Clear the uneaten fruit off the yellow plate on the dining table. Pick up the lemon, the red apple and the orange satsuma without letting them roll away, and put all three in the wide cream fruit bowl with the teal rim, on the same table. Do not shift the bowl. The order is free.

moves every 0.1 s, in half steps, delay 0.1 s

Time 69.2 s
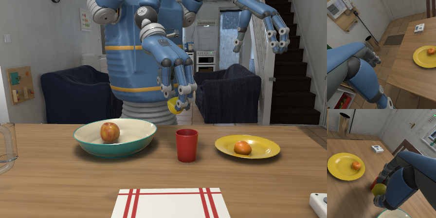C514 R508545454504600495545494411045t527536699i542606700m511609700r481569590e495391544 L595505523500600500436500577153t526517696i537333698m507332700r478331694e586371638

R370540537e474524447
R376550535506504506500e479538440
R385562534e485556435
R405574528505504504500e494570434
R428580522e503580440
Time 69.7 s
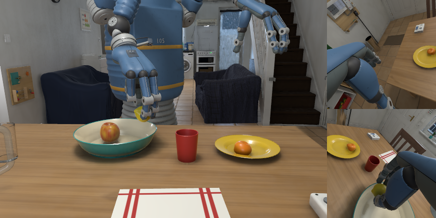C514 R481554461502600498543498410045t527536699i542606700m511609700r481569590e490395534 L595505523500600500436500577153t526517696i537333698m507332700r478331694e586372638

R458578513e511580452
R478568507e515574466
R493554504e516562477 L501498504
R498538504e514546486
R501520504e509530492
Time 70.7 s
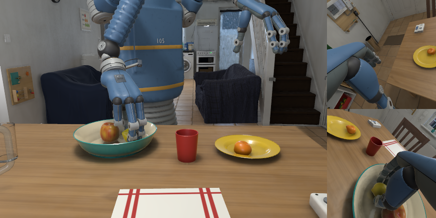C514 R471573464500600500542500409046t526536699i542607700m511610700r481568592e492413523 L595505523500600500436500577153t526517696i537333698m507332700r478331694e586372638

Ri500507500r500499508
Rt500498500
hold
Ri500499500
hold
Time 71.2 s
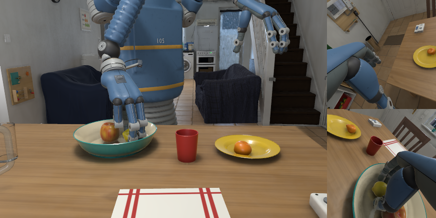C514 R471574464500600500542501409063t526530698i542620700m511619699r481565606e492413523 L595505523500600500436500577153t526517696i537333698m507332700r478331694e586372638

hold
hold
hold
R501498502
hold
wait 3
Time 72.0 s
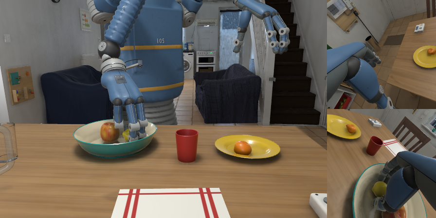C514 R472574464500600500542501409063t526530698i542619700m511619699r481565606e493413523 L595505523500600500436500577153t526517696i537333698m507332700r478331694e586372638

R501472504
R504446502t500498500i500502500m500502500
R522416497497498499500
R547402490497494502500e501422555
R575408483493490504500e517432568
R597420476492486506500e532452573
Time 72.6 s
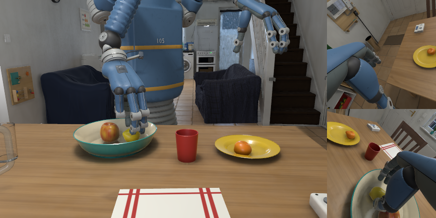C514 R473566463500600499542499409066t526529698i542620700m511621699r481565606e492403528 L595505523500600500436500577153t526517696i537333698m507332700r478331694e586372639

R614440472490484507500e525464558
R620452470488484508500e515472543
R622464471488484508500e503478527
R625470471486482507500e512492521
R627476470486482507500e514506514
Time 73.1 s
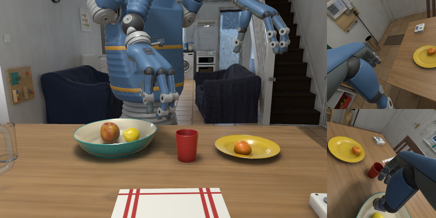C514 R497551457494600493552497415066t526529698i542621700m511621699r481565606e496393541 L595505523500600500436500577153t526517696i537333698m507332700r478331694e586372638

R628482472486480507500e528520517
R630488471486480507500e531532510
R630494471486480507500e536540507
R629500469486482507500e542552505
R627506470487482509500e548562506
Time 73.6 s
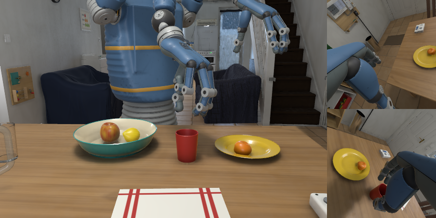C514 R523548449488598483563494423066t526529698i542621700m511621699r481565606e500395546 L595505523500600500436500577153t526517696i537333698m507332700r478331694e585372638

R625512471488482508500e551574507
R625520471488482508500e550584503
R618532471487484506500e551596497
R609544472487484506500e548604492
R583554480488488503500
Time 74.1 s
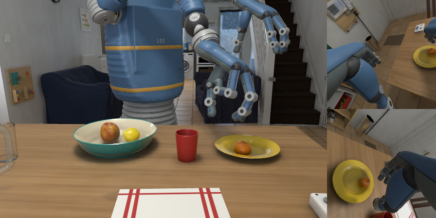C514 R550552442483595475573495432066t526529698i542621700m511621699r481565606e508407547 L595505523500600500436500577153t526517696i537333698m507332700r478331694e585372638

R555558489491490501500
R527542497
hold
R497504499
hold
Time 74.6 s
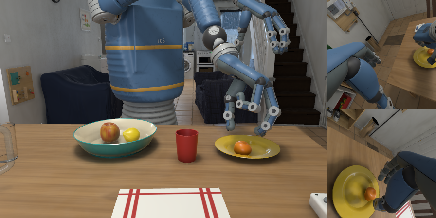C514 R562561439481594470577495436066t526529698i542621700m511621699r481565606e515421547 L595505523500600500436500577153t526517696i537333698m507332700r478331694e585371639

hold
R498498501
hold
hold
R497496499
hold
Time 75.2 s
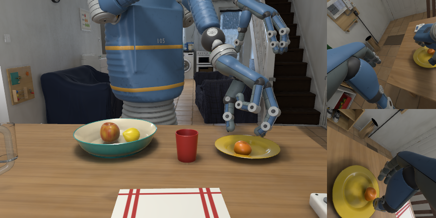C514 R562562438482594469577494437066t526529698i542621700m511621699r481565606e515422548 L595505523500600500436500577153t526517696i537333698m507332700r478331694e585371639

hold
hold
hold
R498518504499500503500
R495540503501500504500
R495560503
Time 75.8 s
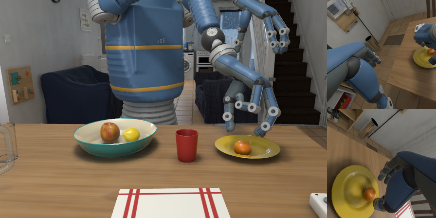C514 R562562438482593469577494437066t526529698i542621700m511621699r481565606e515422547 L595505523500600500436500577153t526517696i537333698m507332700r478331694e585371639

R497562502
R498550501
R499538503
R498520504
hold
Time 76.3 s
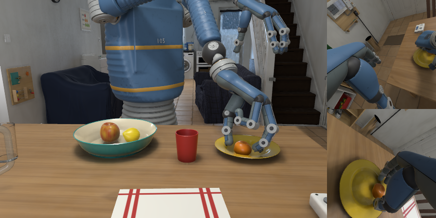C514 R561574438480593470577496436066t526529698i542621700m511621699r481565606e517432546 L595505523500600500436500577153t526517696i537333698m507332700r478331694e585371639

hold
Rt500505500i500496500m500496500
Rt500512500i500488500m500488500
Rt500512500i500488500
Rt500510500i500487500m500488500
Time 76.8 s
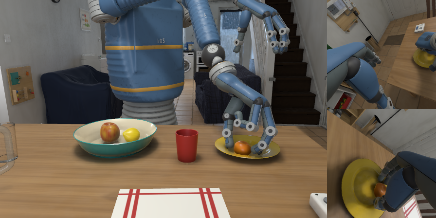C514 R561575438481593470577495437061t526531698i542618700m511618699r481565606e518434547 L595505523500600500436500577153t526517696i537333698m507332700r478331694e585371639

Rt500509500i500488500m500488500
Rt500498500i500499500m500499500
Rt501502499i499500499r500500499
Rt501507498i499500499m499501499r500500495
R498496501t502509498i499497499m499498499
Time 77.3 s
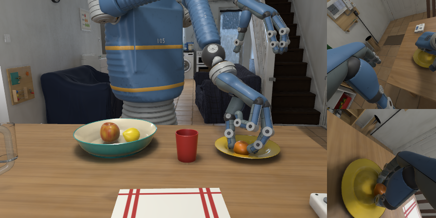C514 R561575438481593469577495437040t526540698i542605700m511605700r481565606e518434547 L595505523500600500436500577153t526517696i537333698m507332700r478331694e585371639

R499486503r500500495
R498474501t501508499i500494499m500495499r500500495
R498454501i500493499r500501495
R497440502r500501496
R491430504503500501500t501509498m500496499r500501496
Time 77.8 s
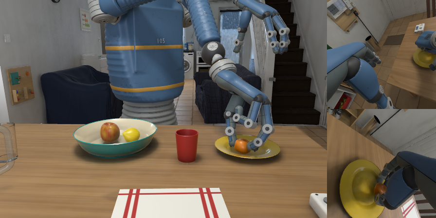C514 R561572438481593469577495437036t527543698i542605700m511605699r481565597e518431547 L595505523500600500436500577153t526517696i537333698m507332700r478331694e585371639

R483428504t501510498i499494498r500501496
R483446504504500499500r500501496
hold
Ri499494499r500502498
hold
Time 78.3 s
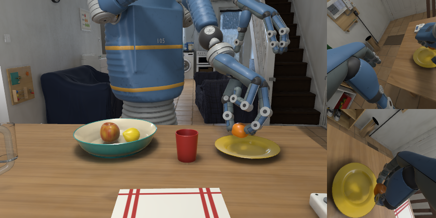C514 R559560438481594470577495437035t526543698i542604700m511604699r481567591e513419546 L595505523500600500436500577153t526517696i537333698m507332700r478331694e585371639

hold
R481472503502500499500
R460446505503498498500
R428424508507498496500
R406422510511498495500
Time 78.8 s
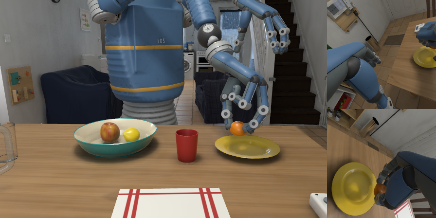C514 R557558438481594471577496437035t526543698i542604700m511604699r481569590e511415545 L595505523500600500436500577153t526517696i537333698m507332700r478331694e585371639

R386436514513498494500
R376450513514498496500 L498498501
R371466517516496494500
R369476516516498494500e365442417
R367484517516498494500
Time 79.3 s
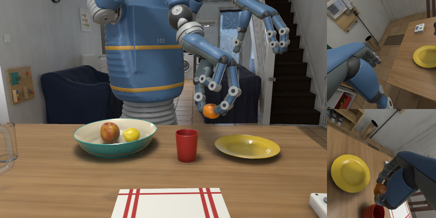C514 R534545441486596476579496438035t526543698i542604700m511604699r481569590e492394536 L595505523500600500436500577153t526517696i537333698m507332700r478331694e585371638

R364492517516498494500
R364500517516498494500
R364506517516498494500
R364514517516498494500
R367518517514498496500e330508426
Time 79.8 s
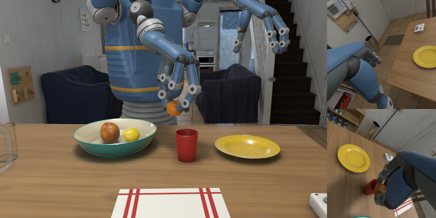C514 R509544443491598484580497440035t526543698i542604700m511604699r481569590e464385522 L595505523500600500436500577153t526517696i537333698m507332700r478331694e586372639

R367526517514498496500e329520432
R370530518513496494500e326532439
R370538518513498494500e321544445
R374544517511498495500
R379556517511498495500
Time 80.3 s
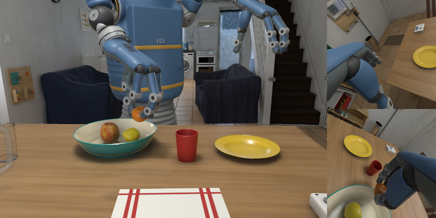C514 R479550446496600493581499442035t526543698i542604700m511604699r481569590e429386511 L595505523500600500436500577153t526517696i537333698m507332700r478331694e586372639

R392562515509498496500
R410570513508498497500
R432572510505500497500
R458568509
R478562507
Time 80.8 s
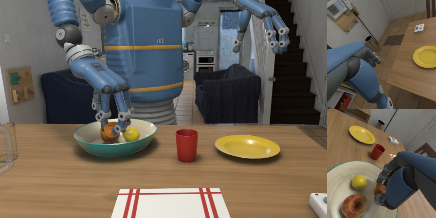C514 R457564449500600499582500443035t526543698i542604700m511604699r481569590e400399504 L595505523500600500436500577153t526517696i537333698m507332700r478331694e586372639

R493548504
R499536506
R501518504
Rt500508499i499495499m500498500
R499504503t500503500i500499500m500500501
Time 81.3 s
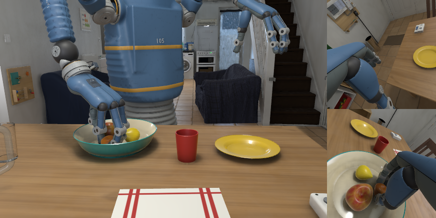C514 R455574450501600500582500443035t526542698i542604700m511603699r481569590e401407499 L595505523500600500436500577153t526517696i537333698m507332700r478331694e586372639

Rt500499500i500501500m500501500
Rt500498500i500503500m500503500
Rt500497500i500504500m500504500
Rt500497499i500505500m500504500
Rt500489500i500512500m500512500r500497507
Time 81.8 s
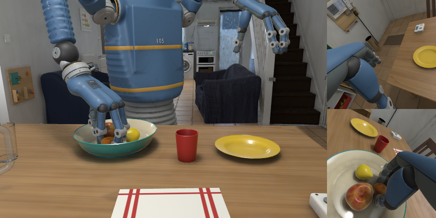C514 R455575449500600500582500443042t526539698i542607700m511607699r481569590e402408499 L595505523500600500436500577153t526517696i537333698m507332700r478331694e586372638

Rt500492500m500510500r500498508
Rt500496500r500499509
Rr500499509
Rr500498507
hold
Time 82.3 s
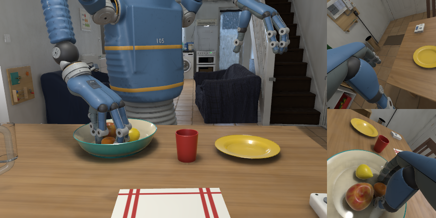C514 R455575449500600500582500443061t526531698i542618700m511618699r481566600e402408499 L595505523500600500436500577153t526517696i537333698m507332700r478331694e586372639

Rr500500502
Rr500500501
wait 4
R502496506
hold
hold
R502496506
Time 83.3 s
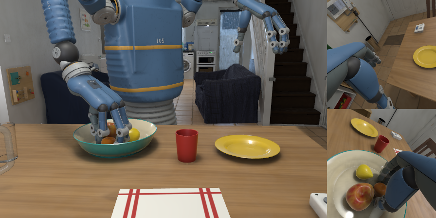C514 R455575450500600500582500443061t526531698i542619700m511618699r481565606e402408499 L595505523500600500436500577153t526517696i537333698m507332700r478331694e586372639

hold
hold
R501470504
R501442504t500496500i500504499m500504500
R501404504t500488500i500512499m500513500
R499382510t500487500i500513500m500513500
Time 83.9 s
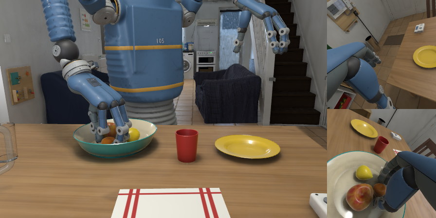C514 R455572450500600499582499443063t526530698i542620700m511619699r481565606e401405501 L595505523500600500436500577153t526517696i537333698m507332700r478331694e586372639

R498372523
R495370539
R490380557e493408572
R488390568e509408574
R488412568e537418562
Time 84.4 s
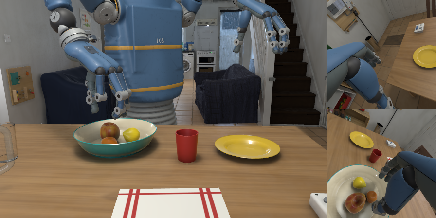C514 R454547454501600499582499443089t526518698i542632700m511632699r481565606e392386515 L595505523500600500436500577153t526517696i537333698m507332700r478331694e586372639

R490432560e564430549
R494460541e569454524
hold
hold
hold
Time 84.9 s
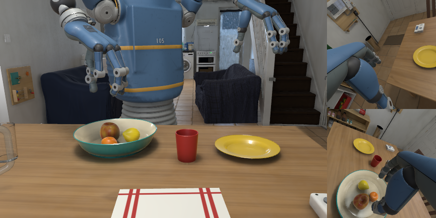C514 R451533464501600498582498443089t526517698i542632700m511632699r481565606e397372527 L595505523500600500436500577153t526517696i537333698m507332700r478331694e586372638

hold
R502496506
hold
hold
hold
